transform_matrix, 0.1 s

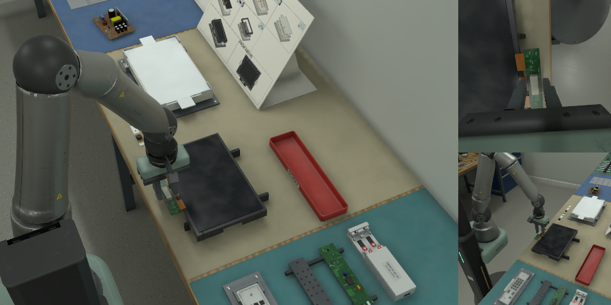R 203 -295 63, 0 0 -100, 0 100 0, 28. Base. Camera -701 -29 1220, 61 -29 -74, -43 -90 0
matrix: -1.000 -0.002 0.001 0.203 -0.002 1.000 0.000 -0.295 -0.001 0.000 -1.000 0.063; gripper: 0.028
base: 0.000 0.000 0.000

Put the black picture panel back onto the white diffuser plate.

matrix: -1.000 0.007 0.001 0.203 0.007 1.000 0.000 -0.294 -0.001 0.000 -1.000 0.063; gripper: 0.000
